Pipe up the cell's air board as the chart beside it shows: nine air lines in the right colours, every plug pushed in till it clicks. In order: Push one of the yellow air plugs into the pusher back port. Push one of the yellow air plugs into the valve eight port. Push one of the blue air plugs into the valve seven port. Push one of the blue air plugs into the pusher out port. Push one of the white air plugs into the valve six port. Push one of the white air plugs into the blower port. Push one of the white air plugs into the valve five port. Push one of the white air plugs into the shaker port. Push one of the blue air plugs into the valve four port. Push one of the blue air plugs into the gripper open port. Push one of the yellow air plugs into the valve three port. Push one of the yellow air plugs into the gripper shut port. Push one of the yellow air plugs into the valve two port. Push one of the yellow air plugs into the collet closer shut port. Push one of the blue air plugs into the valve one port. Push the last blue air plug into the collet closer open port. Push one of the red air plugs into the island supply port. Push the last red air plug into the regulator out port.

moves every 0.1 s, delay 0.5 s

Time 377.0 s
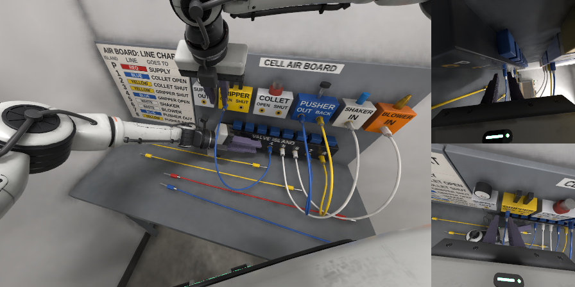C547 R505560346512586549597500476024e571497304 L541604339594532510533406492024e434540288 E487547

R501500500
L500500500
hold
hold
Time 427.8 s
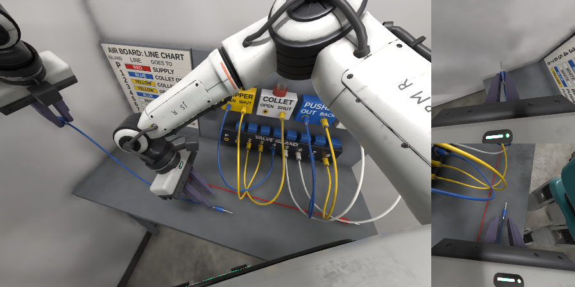C547 R497609293549586488477499403025e529512305 L399564329457585530547493588014e385501247 E487547

R500500500
R501500499
R504502495500499500500
R508504492500498500500
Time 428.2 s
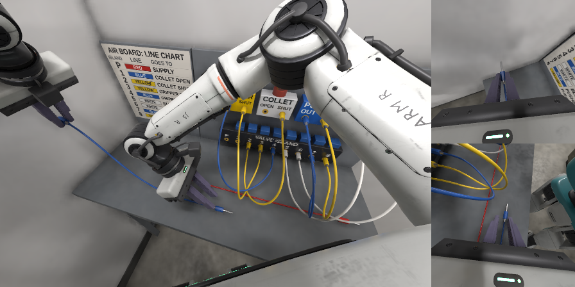C547 R499613294551585487476500403025e528515305 L400564328456585530547493588014e385501247 E487547

R509508494
R507512497
R505516498e500513504
R504517499e501516505
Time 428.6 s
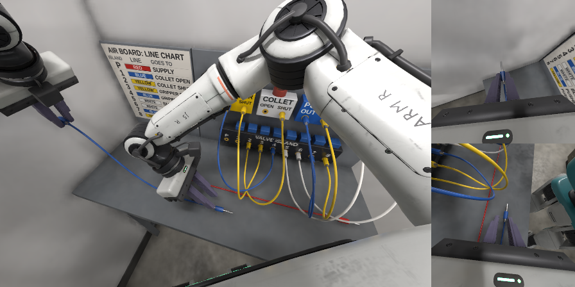C547 R499613294551585487476500403025e528515305 L399564328456585530547493588014e385501247 E487547

R502511500e502512504
hold
hold
hold
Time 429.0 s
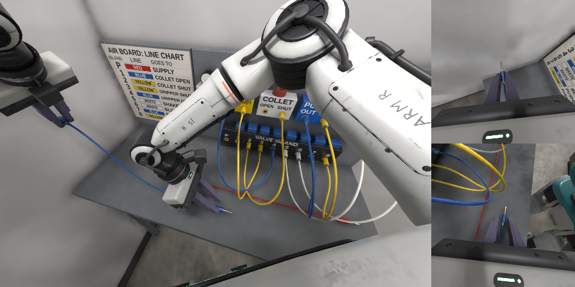C547 R503617291551585488477500403025e529516306 L399564328456585530547493588014e385501247 E487547

R500502500500500500476
hold
hold
hold
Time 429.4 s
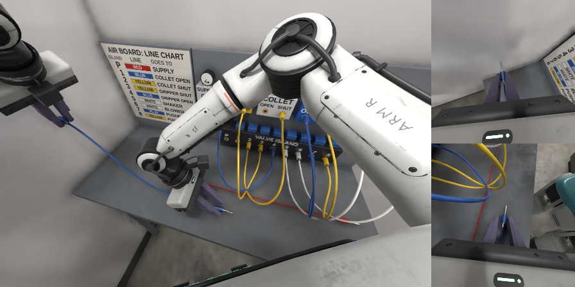C547 R504621291552585488477500403025e530520308 L399564328456585530547493588014e385501247 E487547

hold
hold
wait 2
R499495500 L499502500
R497487500500499501500 L497505499
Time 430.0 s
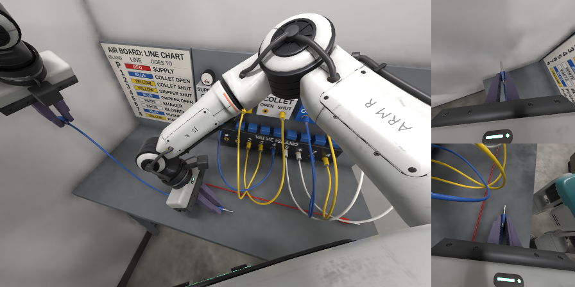C547 R504621291552585488477500403014e529520308 L399564328456585530547493588014e385501247 E487547

R492474500500498503500 L495510499
R487464499501497505500 L496514501500501500500
R483458498501494507500 L499518506
R482455498500492509500 L501520510501502500500
R484455503500489509500 L503520513e503505510
R488457507501486508500 L504518513501502499500e505504511
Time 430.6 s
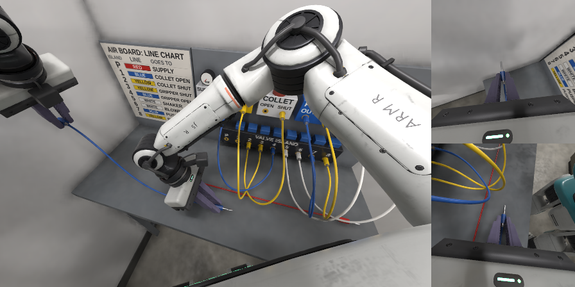C547 R503617291551585488478500402014e530518307 L399565328456585530547493588014e385501247 E487547

R493462512502484507500 L505515514501502499500
R496466516502483505500 L504513514
R499469519502483504500 L504511513501502500500
R502472521502482503500 L505510512502502499500
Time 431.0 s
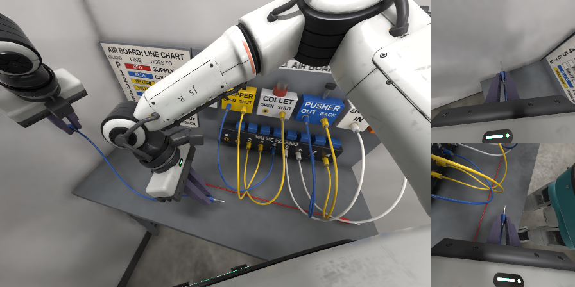C547 R495598291541591495489499401014e535507305 L398574331457585531549493587014e384505249 E487547

R504474522502482502500 L506509512502503499500
R505475522502482502500e520490497 L509508512502504498500
R508477521502482502500 L515509510503505497500
R510478521502482501500 L521510508505508496500
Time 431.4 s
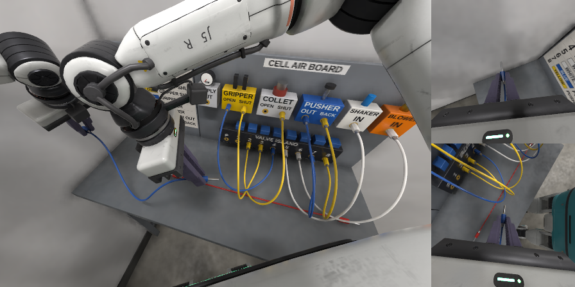C547 R492581296531595506514502401014e542498303 L400580337458585533551491586014e386507254 E487547

R512481520502483500500 L528510507507511494500e494505496
R514484518502485499500 L533510506507512492500e493506495
R515487516502486498500 L536509504507513491500e492508494
R516490513501488498500 L538509502507514491500
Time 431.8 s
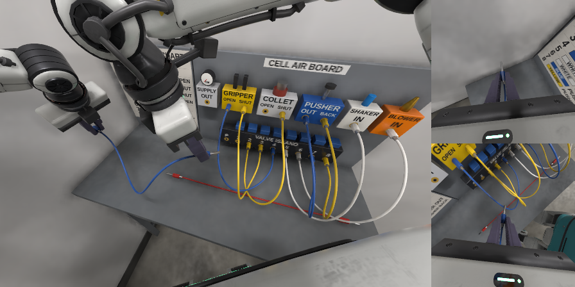C547 R494569306524596517541506409014e551493302 L403584342462585538555488583014e388509257 E487547

R516493511501490498500 L538508500507515490500
R515495509502491497500 L538507500507515489500
R515496508502492497500 L537507499506514489500
R515497507502493497500 L537507499505514490500e495511497
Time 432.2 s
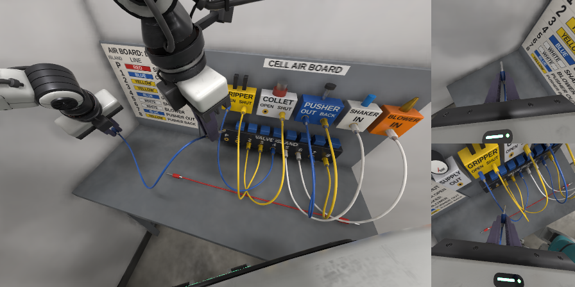C547 R500562314519595525562508422014e561492302 L417589345477583551565474571014e386512256 E487547

R515498507502494497500 L538506498505515489500e497509498
R515499506502495497500 L537506497504515489500e497511499
R514499505502495497500 L537506498503514489500
R514500505502494496500 L537507498503514489500
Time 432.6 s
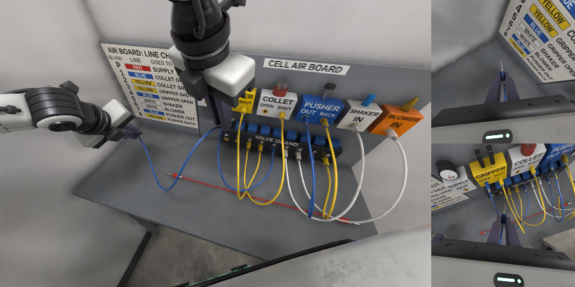C547 R507559319518594530574507433014e569492301 L433593346502579562574457552014e381518253 E487547

R515500506502494497500 L538507497503515488500
R515499505502495497500 L537506497502515488500
R514499505502495497500 L536505497501514489500e507508512
R513499505502495497500 L536505497501514489500e505525511
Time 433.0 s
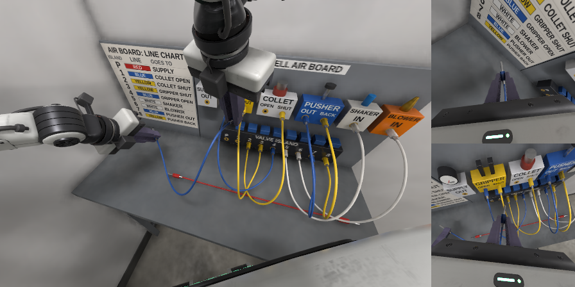C547 R514558322519592535580506441014e575493301 L450595345528572563575442532014e379522252 E487547

R514500505502495498500 L536506498501514489500e503548507
R514500505502494498500 L536507497500514489500e506558505
R515499505502494497500 L536506496500515489500e512556506
R514499505503495497500 L537504497500515488500e518549508
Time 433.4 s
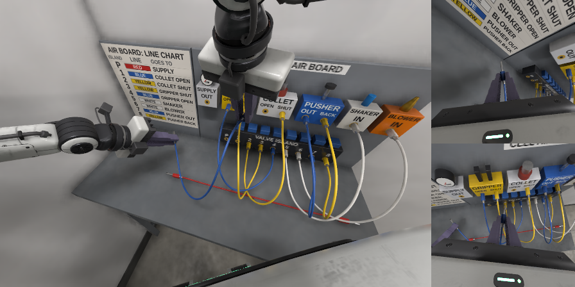C547 R520557324520590539586504448014e581494300 L467598343554563556569429514014e381527255 E487547

R514501505503494497500 L538506496499514488500
R515502505502494498500 L540508495498514489500
R515506505501494498500 L542510494498512490500
R513512505501493499500 L543511492498509491500
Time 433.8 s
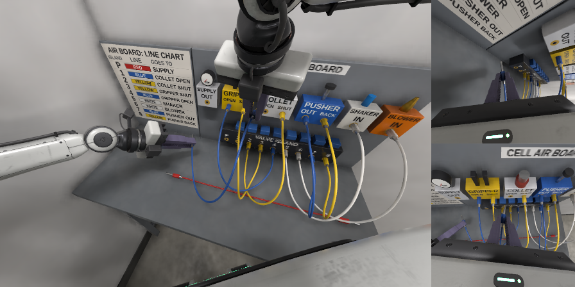C547 R526557327519588544590502456014e588496298 L483601342574552542558418501014e383545259 E487547

R510517505501494499500e516509496 L539510492499506494500
R506521503501496500500 L534508492500503497500
R503518502500498500500 L524505494
R501513501 L514503496e506500504
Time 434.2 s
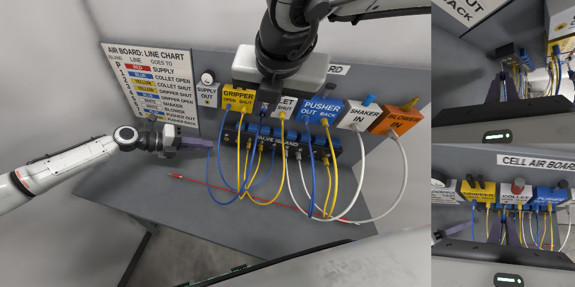C547 R533558329518585549594501465014e595498296 L500604340589539523541409492014e394565264 E487547

R500506500 L506501498e502497503
R500502500 L502500499
hold
hold
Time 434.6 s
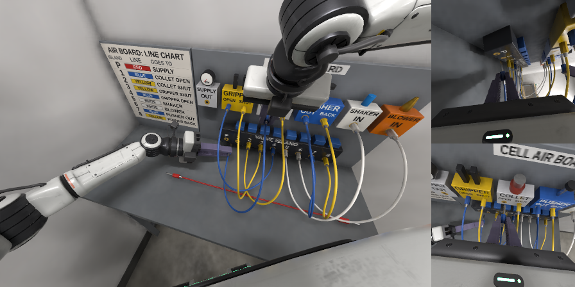C547 R537566331515585551596500472014e601502295 L516608337594531515533406490014e406575268 E487547

R499499505 L502498503499500499500
R498499509 L504496505
R500500509 L504497506499500500500
R501500507 L502498507
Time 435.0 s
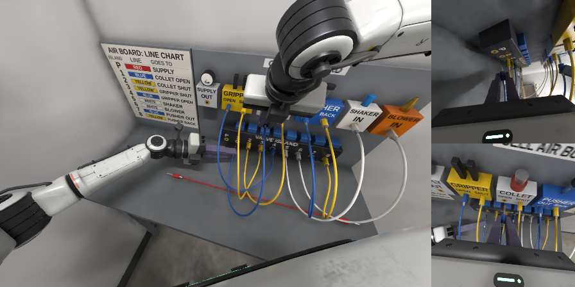C547 R537569331515585551596500472014e602504296 L519608336594531515533406490014e408575269 E487547

R502500508501500501500 L502499508
R503500509 L503499509
R502500506 L502500507
hold
